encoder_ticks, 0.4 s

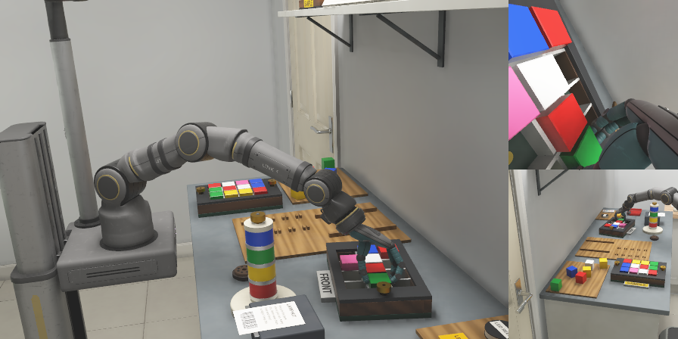R joints 30 58 -12 53 15 28 -38, 588 -392 965, -8 -34 -94, 98 -21 -1, 37, tips 12 14 104, 18 63 105, 3 64 105. Torso joints 594. Base. Camera 223 -1306 1493, 13 95 -28, 99 -16 -7
2391,2710,1911,2656,2224,2371,1611,37,12,14,104,18,63,105,3,64,105,594,0,0,2048

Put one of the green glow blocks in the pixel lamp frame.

2390,2694,1907,2650,2220,2392,1615,45,12,9,104,18,69,105,3,70,105,594,0,0,2048
